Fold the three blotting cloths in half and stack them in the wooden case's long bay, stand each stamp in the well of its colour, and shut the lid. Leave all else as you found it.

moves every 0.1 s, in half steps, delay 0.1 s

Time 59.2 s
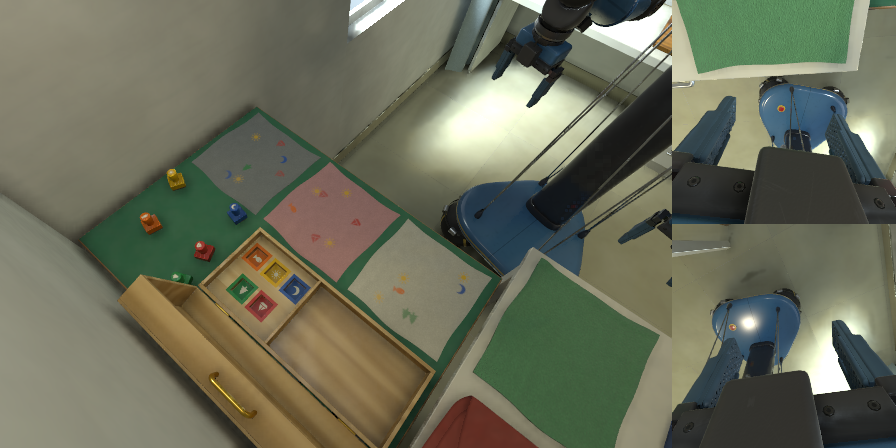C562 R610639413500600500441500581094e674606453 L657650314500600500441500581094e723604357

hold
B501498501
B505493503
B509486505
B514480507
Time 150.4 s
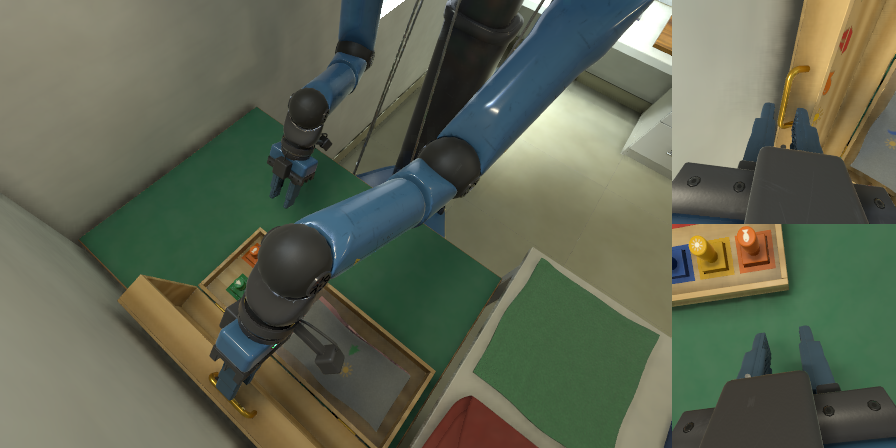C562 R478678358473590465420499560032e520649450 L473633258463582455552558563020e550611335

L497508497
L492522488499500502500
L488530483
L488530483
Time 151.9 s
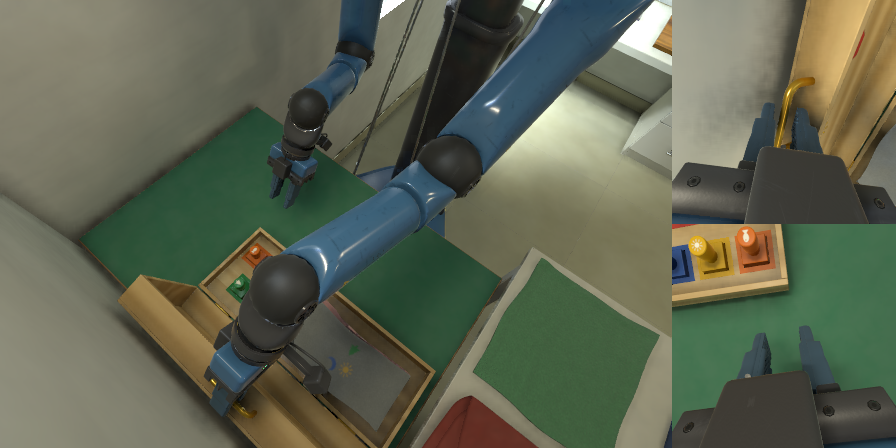C562 R477678358473590465420499560032e520649450 L469642253462581455551559563020e549609333

hold
hold
hold
hold
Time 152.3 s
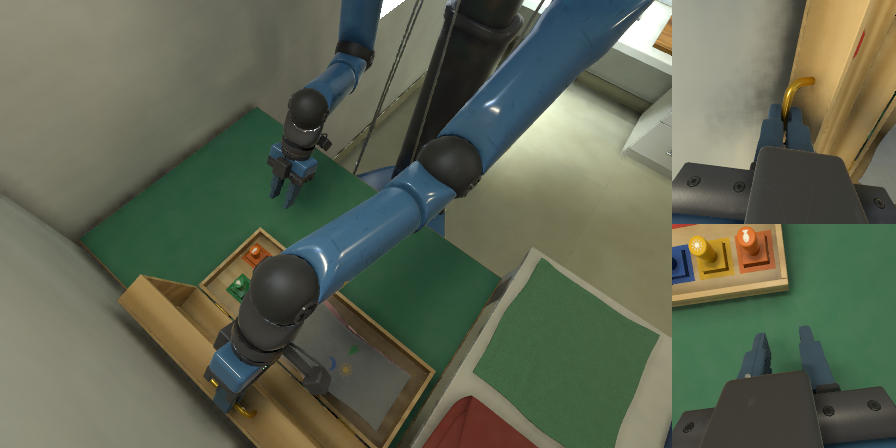C562 R477678358473590465420499560032e520649450 L469642253462581455552559562008e549609333

L501500502500498500497
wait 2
L510492514501498502500
L524486530501498504500
L535482546499498504500
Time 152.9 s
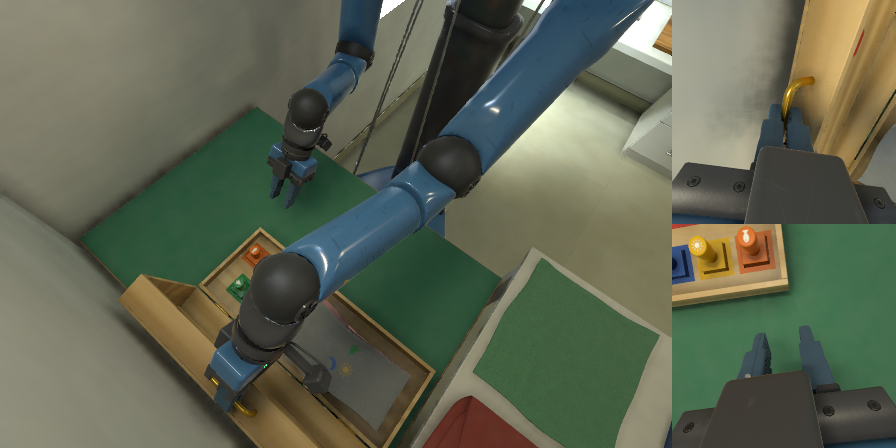C562 R477679358473590465420499560032e520649450 L470641254463581455552559562008e550610334

L545482557495498506500
L552488568496498507500
L558494574496498507500
L559504576496498507500
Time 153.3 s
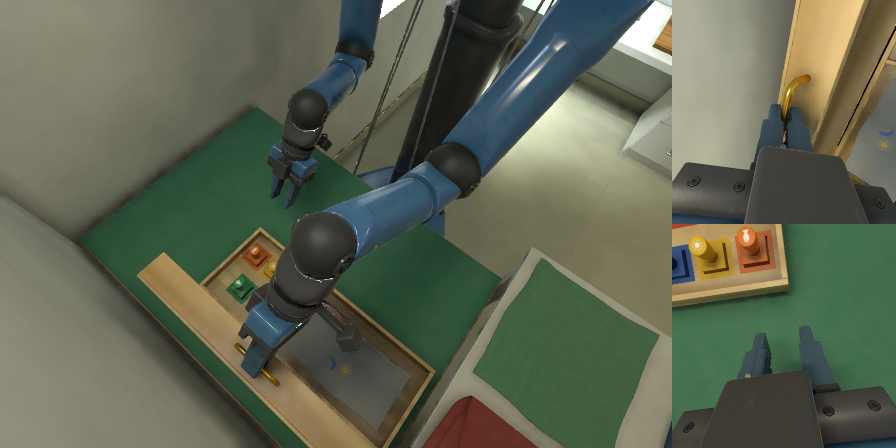C562 R478678358473590465420499560032e520649450 L479638266460578451550563560008e558624343

L559514576496498507500
L557524577496498507500
L556532575496498507500
L553544572496498507500
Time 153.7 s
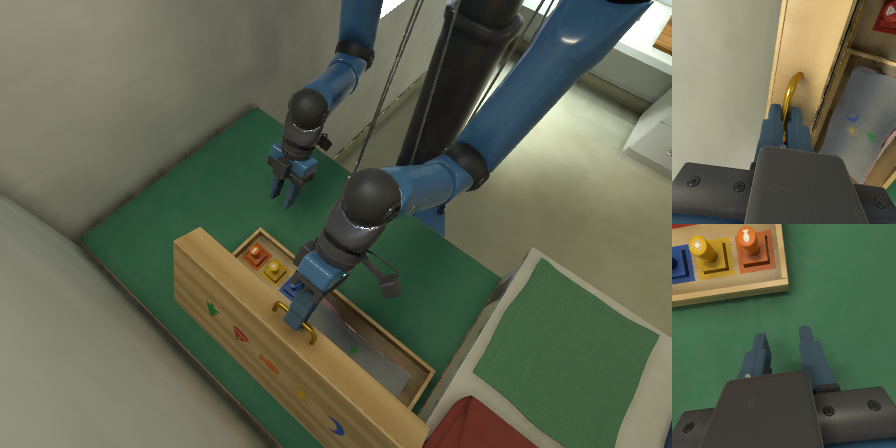C562 R478678358473590465420499560032e520649450 L493640282457573447547568556008e572638357

L551552570496498507500
L548562567496500507500
L542570560494500508500
L535576554494500508500
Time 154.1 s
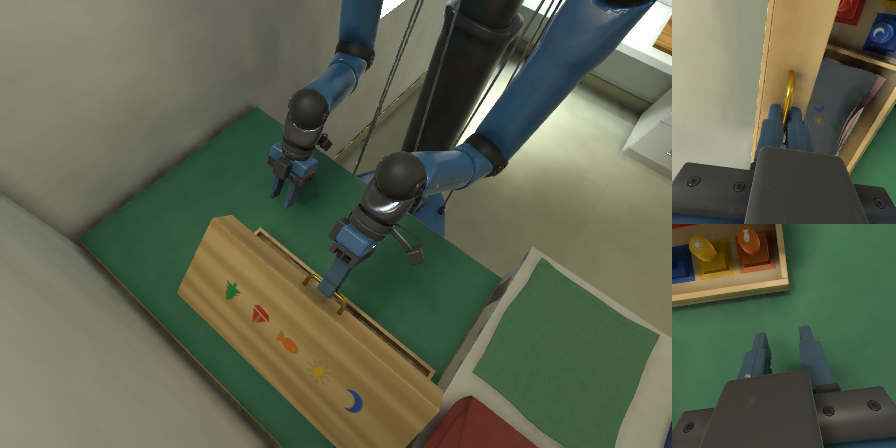C562 R478678358473590465420499560032e520649450 L505652297454568443543573553008e590647373

L531580547494500508500
L522580539494500508500
L516576533494500508500
L510564524495502506500
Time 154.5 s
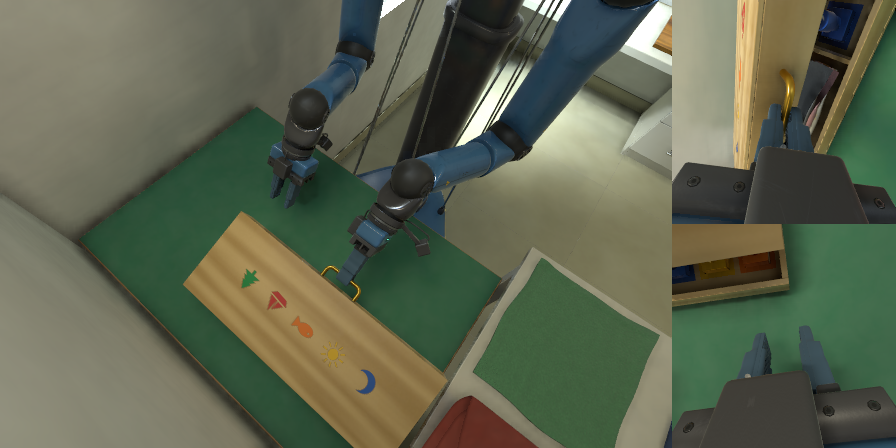C562 R478678358473590465420499560032e520649450 L513669307451563440540578549008e607649385

L505550517497502505500
L502536512
L499524509499500502500
L496514507
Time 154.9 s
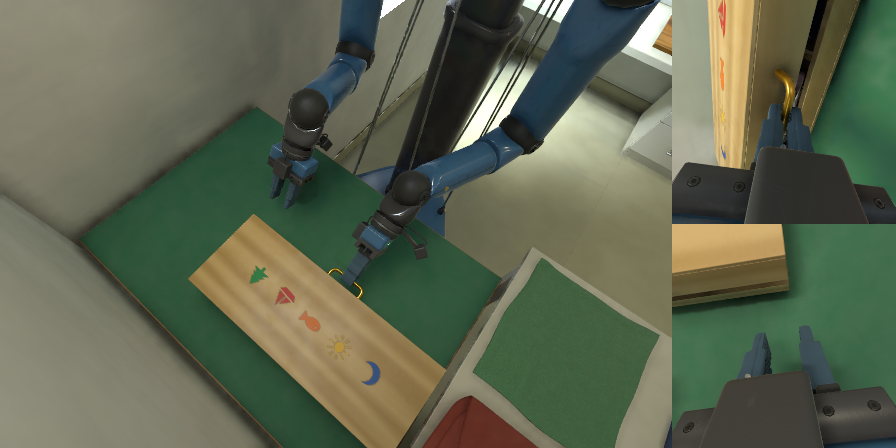C562 R478678358473590465420499560032e520649450 L516681310449560438537580547008e613648389

L496508507499502502500
L495506506
L495504506
L495502506
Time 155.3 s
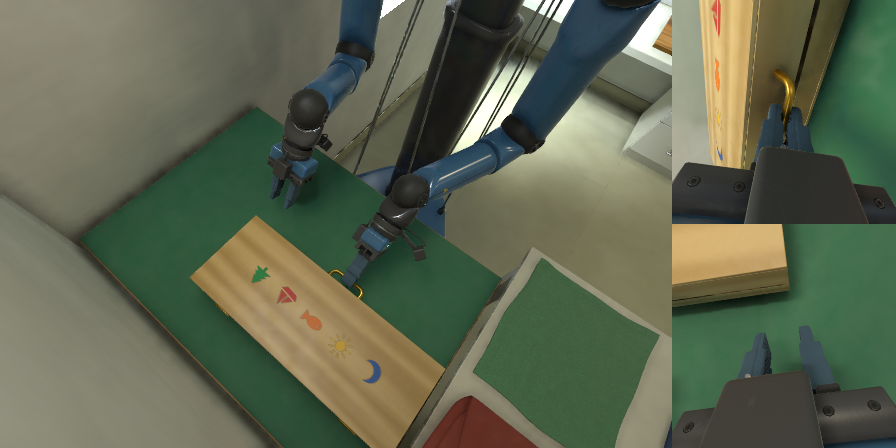C562 R478678357473590465420499560032e520649450 L516684310449559437537581546008e614648389

L495502506
L495502506
L495502506
hold
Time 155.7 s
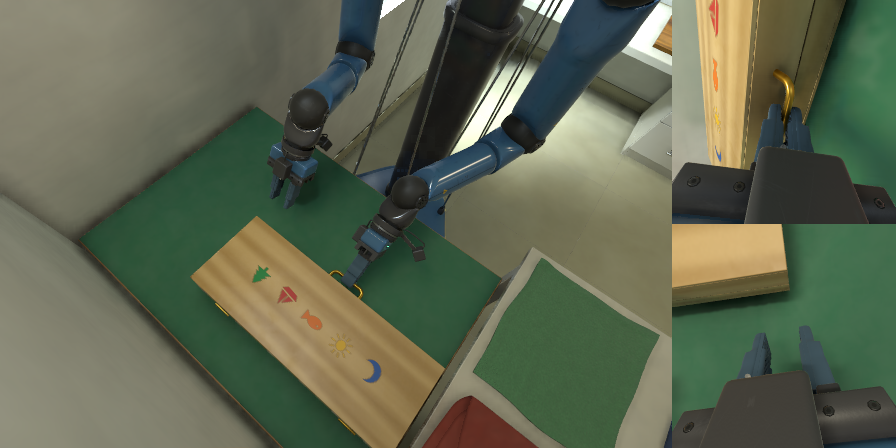C562 R478678358473590465420499560032e520649450 L516685311449559437537581546008e614648390

hold
L499498502500500500500
hold
hold
hold
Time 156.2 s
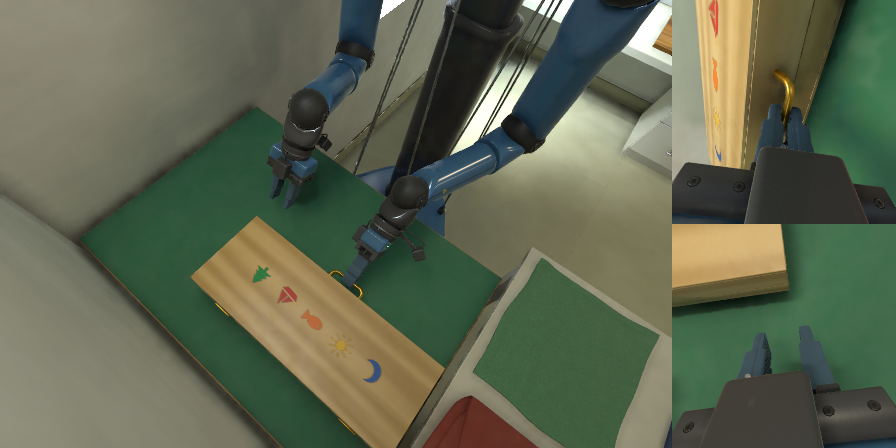C562 R477679358473590465420499561032e520649450 L516685311449559437537581546008e614648390

L501498502
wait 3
L501498502500500500514
hold
hold
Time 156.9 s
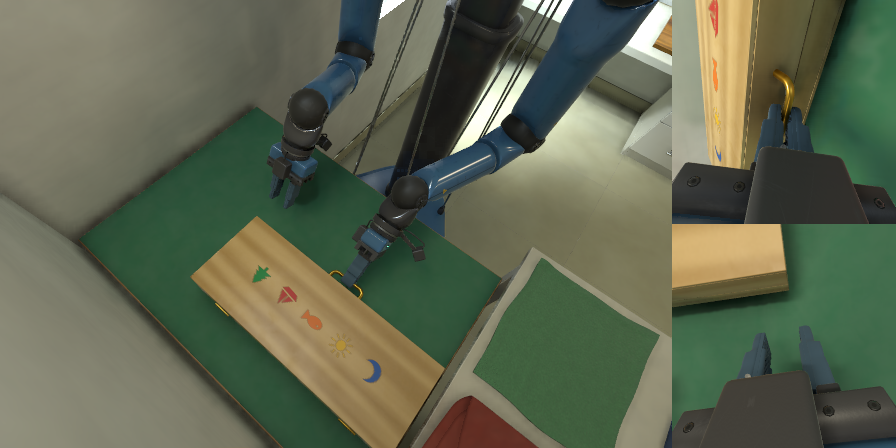C562 R477679358473590465420499561032e520649450 L516685311449559437537581546008e614648390

hold
hold
hold
L500500500
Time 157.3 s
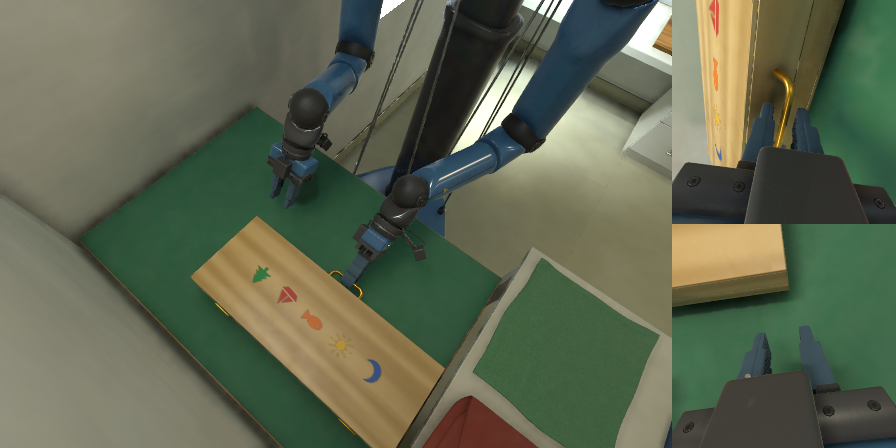C562 R478678358473590465420499560032e520649450 L516685311449559437537581546022e614648390

L503494510501502502500
L508486520501502502528
L516474526
L524466530
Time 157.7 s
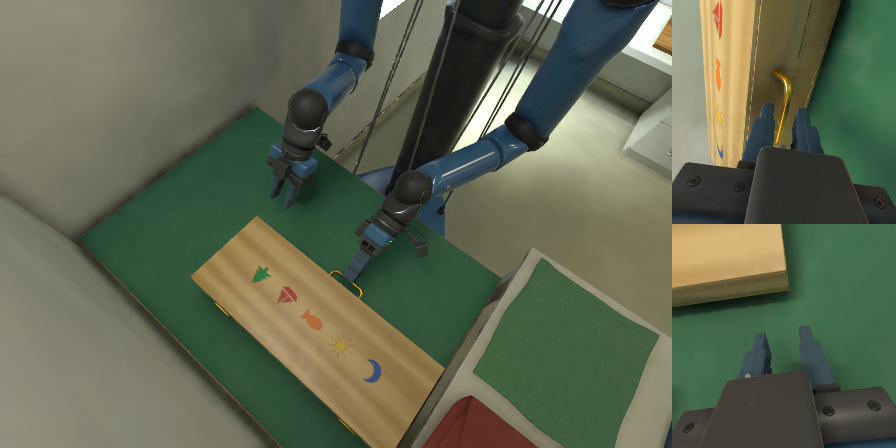C562 R477679358473590465420499560032e520649450 L518683314448559438536581546022e616648391

L525458532
L524456530
L520464525
L514474517
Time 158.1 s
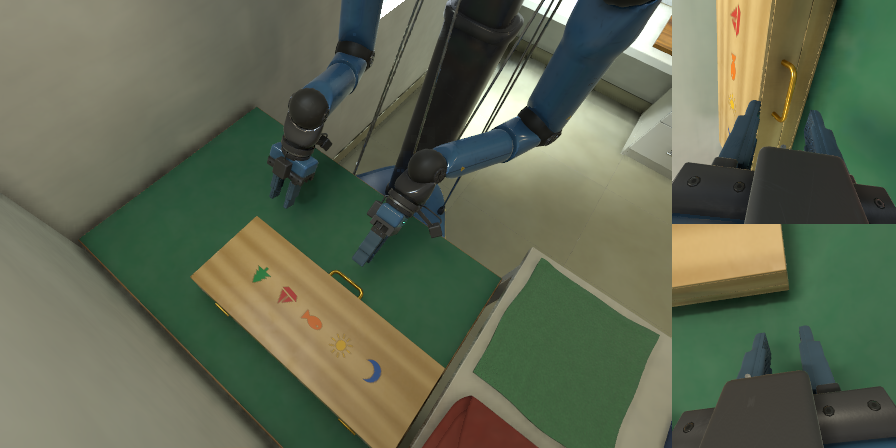C562 R478678358473590465420499560032e520649450 L523674321448558438536581546050e624646394

L507486508
hold
L500500500
hold
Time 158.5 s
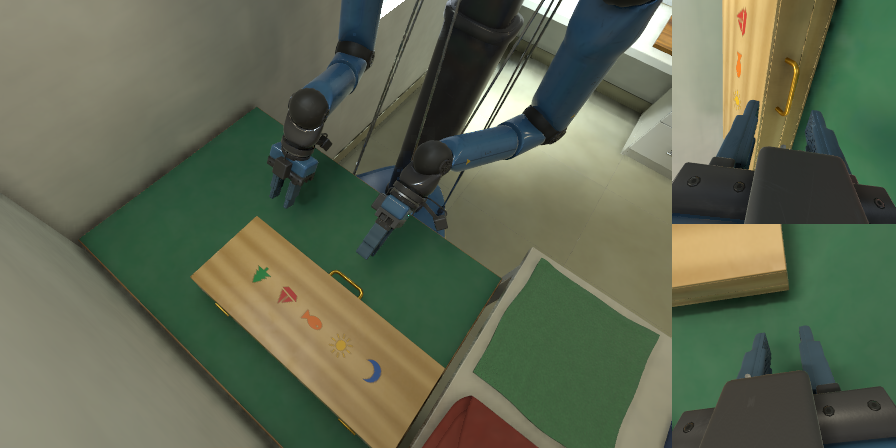C562 R478678358473590465420499560032e520649450 L524672322448558438536581546050e626645395

hold
hold
hold
hold
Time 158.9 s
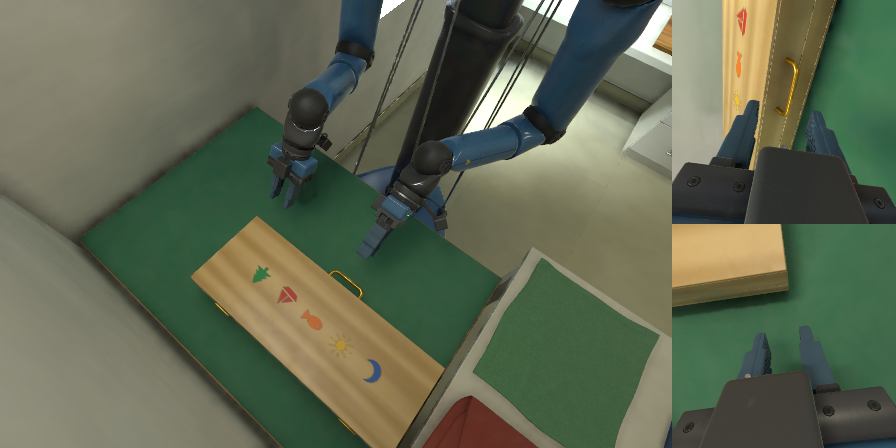C562 R478678358473590465420499560032e520649450 L524672322448558438536581546050e626645395

hold
hold
hold
hold
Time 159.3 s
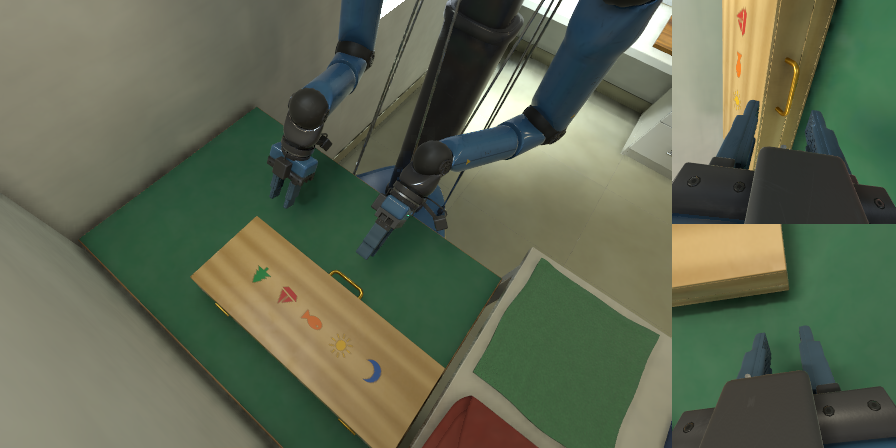C562 R478678358473590465420499560032e520649450 L524672322448558438536581546050e626645395

done
